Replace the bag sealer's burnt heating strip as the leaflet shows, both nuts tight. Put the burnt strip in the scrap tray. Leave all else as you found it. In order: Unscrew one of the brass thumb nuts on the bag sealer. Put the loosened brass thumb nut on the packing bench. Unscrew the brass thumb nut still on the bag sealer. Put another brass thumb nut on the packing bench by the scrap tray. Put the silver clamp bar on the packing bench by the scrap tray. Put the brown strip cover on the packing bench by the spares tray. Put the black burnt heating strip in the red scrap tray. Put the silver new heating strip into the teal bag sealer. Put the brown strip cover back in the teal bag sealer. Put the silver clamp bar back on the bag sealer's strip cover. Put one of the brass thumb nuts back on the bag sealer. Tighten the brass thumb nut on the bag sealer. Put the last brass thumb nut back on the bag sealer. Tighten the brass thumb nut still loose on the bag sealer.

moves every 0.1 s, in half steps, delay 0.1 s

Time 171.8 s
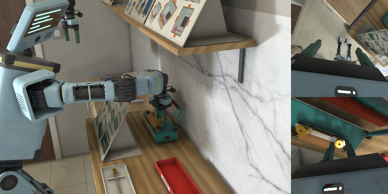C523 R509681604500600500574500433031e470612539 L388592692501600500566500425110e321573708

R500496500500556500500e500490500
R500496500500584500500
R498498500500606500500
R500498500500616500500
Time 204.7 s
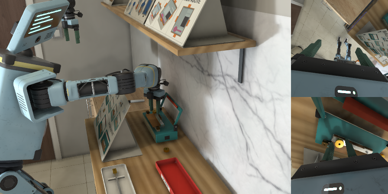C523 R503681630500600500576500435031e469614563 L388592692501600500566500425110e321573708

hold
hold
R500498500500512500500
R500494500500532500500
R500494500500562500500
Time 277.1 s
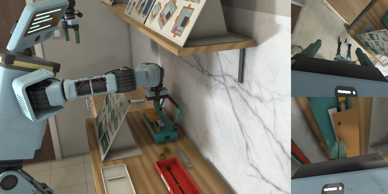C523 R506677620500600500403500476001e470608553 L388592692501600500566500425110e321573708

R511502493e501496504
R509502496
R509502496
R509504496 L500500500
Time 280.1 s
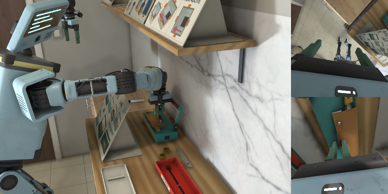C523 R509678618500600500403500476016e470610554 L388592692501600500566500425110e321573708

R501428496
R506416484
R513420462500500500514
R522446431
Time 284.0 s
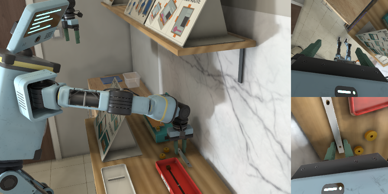C523 R529702557500600500403500476018e467619520 L388592692501600500566500425110e321573708

hold
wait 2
R500484500
R502466500
R502440500
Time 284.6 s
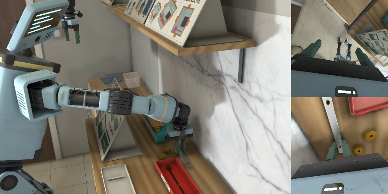C523 R529698557500600500403500476017e467618519 L388592692501600500566500425110e321573708

R498422500
R497406505
R495402514500500500500e496460491
R487414536
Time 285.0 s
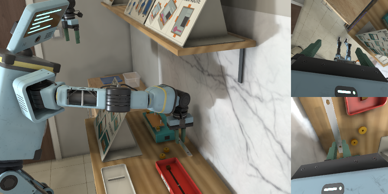C523 R528679558500600500403500476017e465611515 L388592692501600500566500425110e321573708

R474432560
R465462581
R462482592
R458496595
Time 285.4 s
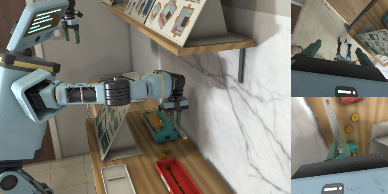C523 R522670571500600500403500476017e467606520 L388592692501600500566500425110e321573708

R458500595
R459502597e509486553
R459500597
R459498597
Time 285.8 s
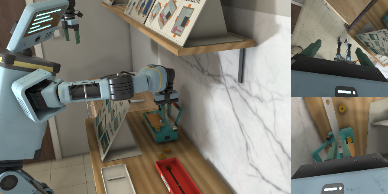C523 R513669592500600500403500476017e469604532 L388592692501600500566500425110e321573708

R458502595
R458500595
R460502593
R461508590
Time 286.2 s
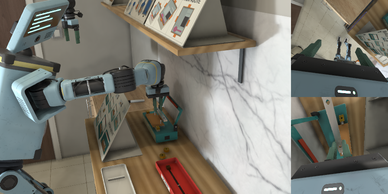C523 R503670615500600500403500476017e470604547 L388592692501600500566500425110e321573708

R467516581
R478530551e495506545
R492538518
R499532502
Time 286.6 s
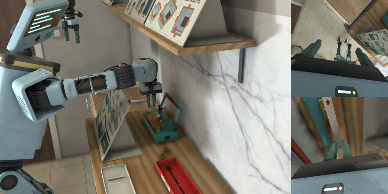C523 R498674627500600500403500476017e469606558 L388592693501600500566500425110e321573708

R500522498
R500510500
hold
hold
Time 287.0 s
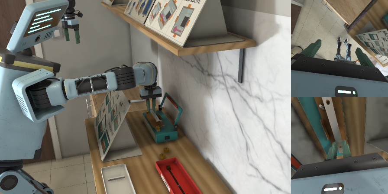C523 R498678627500600500403500476017e469607558 L388592692501600500566500425110e321573708

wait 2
R502500500
R506500500
R511500501
R511500503
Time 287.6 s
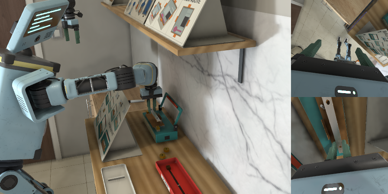C523 R500678627500600500403500476017e469608558 L388592692501600500566500425110e321573708

R511500503
R511500503
R511502501
R511502501
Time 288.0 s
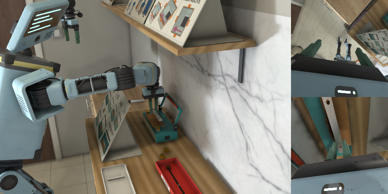C523 R502679628500600500403500476017e469608560 L388592692501600500566500425110e321573708

R511502501
R509506502
R504510501
R500510500
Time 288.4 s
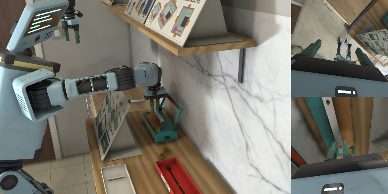C523 R504680628500600500403500476017e468610561 L388592692501600500566500425110e321573708

R500510500
R500512500
R500512500
R500512500
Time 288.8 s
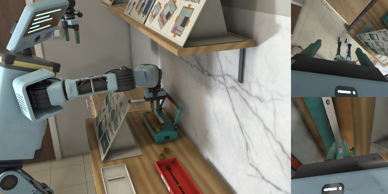C523 R504683628500600500403500476017e468611562 L388592692501600500566500425110e321573708

R500510500
R500510500
R500512500
R500512500
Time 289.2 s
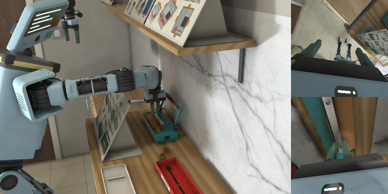C523 R504685628500600500403500476017e468612562 L388592692501600500566500425110e321573708

R500508500
R500500500
hold
hold
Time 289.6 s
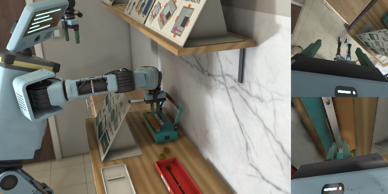C523 R504685628500600500403500476017e468612562 L388592692501600500566500425110e321573708

hold
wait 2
R500500500500500500513
hold
hold
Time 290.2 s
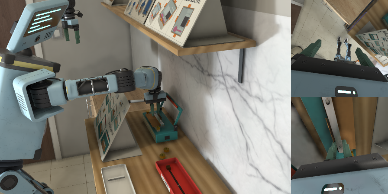C523 R504685628500600500403500476030e468612562 L388592692501600500566500425110e321573708

hold
R500494500
R500478500
R501464496500500500506
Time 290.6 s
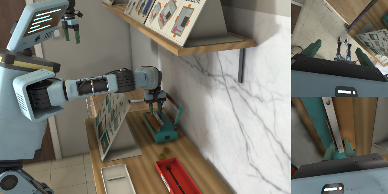C523 R504683628500600500403500476030e468611562 L388592692501600500566500425110e321573708

R500452484
R501456463500498500500
R504474427500494500500
R506492402500492500500
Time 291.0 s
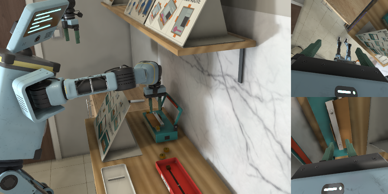C523 R504675617501600500404501473036e470607552 L388592693501600500566500425110e321573708

R505498391500490500500
R503500392500490502500
R504500394500492502500
R504500394500492500500e483500409
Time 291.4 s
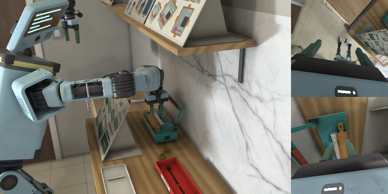C523 R505675593500600501406500467036e469607529 L388592692501600500566500425110e321573708

R506500393498490500500e475500409
R506500393500490500500e472506412
R504500394500492500500
R503502392498492500500
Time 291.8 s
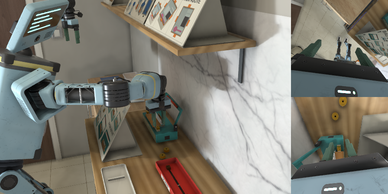C523 R506675573500600501408501461036e463608510 L388592692501600500566500425110e321573709

R506502393498492500500
R506518402498490500500
R503544423500490500500
R501562448500490500500
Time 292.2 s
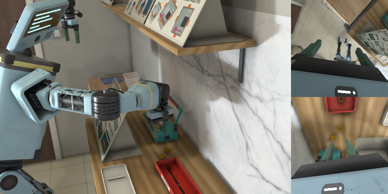C523 R507682551500600501411500454036e455613496 L388592692501600500566500425110e321573708

R500560477
R500548494500496500500
R500534500
R500520500
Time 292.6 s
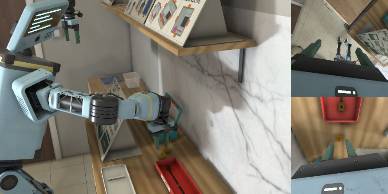C523 R507691549500600500413500451036e455615496 L388592692501600500566500425110e321573708

hold
hold
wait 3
R500514502
R501528504
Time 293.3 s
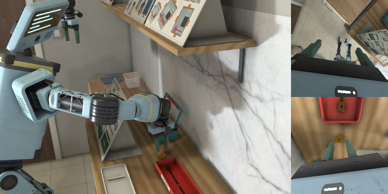C523 R507692549500600501413501451036e456615496 L388592692501600500566500425110e321573708

R501536504
R500534502
R498530499
R498524500
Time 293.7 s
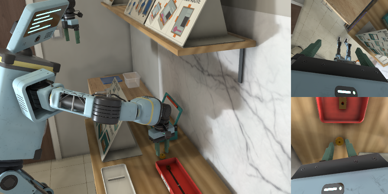C523 R507700550500600500413500451036e457616498 L388592692501600500566500425110e321573708

R500514500
hold
hold
R500500500500500500464
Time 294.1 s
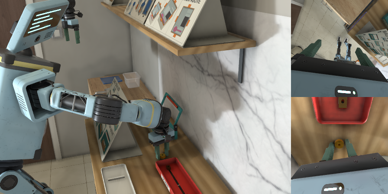C523 R507701550500600500413500451036e457617499 L388592692501600500566500425110e321573708

hold
hold
hold
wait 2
R500484500
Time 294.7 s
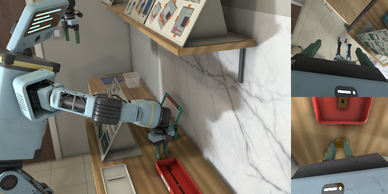C523 R507702550500600500413500451025e457617499 L388592692501600500566500425110e321573708

R500464500e496486493
R500442500
R501424504
R499414513
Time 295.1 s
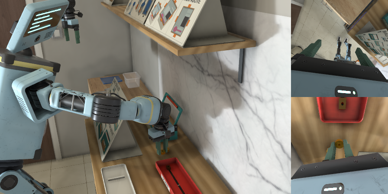C523 R507692550500600501413501451025e456614496 L388592692501600500566500425110e321573708

R497412530
R494434559
R491462585
R488484598
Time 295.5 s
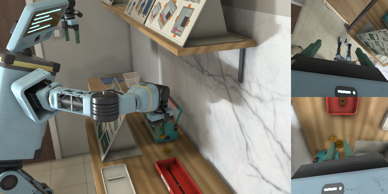C523 R506676559500600501413501451025e459611501 L388592692501600500566500425110e321573708

R487496602e537480571
R487500602e534476578
R489500602500500500500e531484583
R489500602
